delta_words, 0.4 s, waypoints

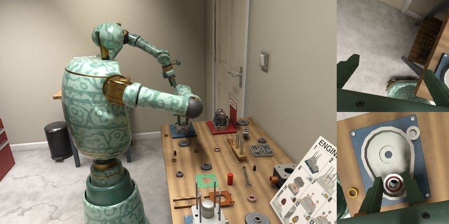R 48 625 1396, -1 96 27, 100 -1 8, 34. L 8 492 1694, 26 96 6, 23 -1 -97, 110. Base. Camera 691, -2 37 93, 100 6 0

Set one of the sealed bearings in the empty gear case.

R left 1 down 14 near 3 tipaway 0 close 34 L right 0 B500500500
